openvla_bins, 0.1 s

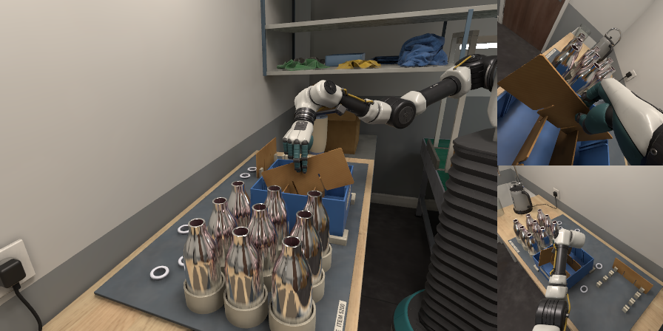R 156 7 873, -2 98 18, -41 16 -90, 0, tips 11 43 122, 24 52 126, 6 53 125, -10 43 56, -22 42 50. Base. Camera 1409, -5 -93 -36

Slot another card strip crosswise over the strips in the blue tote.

125 130 128 128 128 127 0 128 128 128 128 128 128 128 128 128 128 128 128 128 128 128 128 128 128
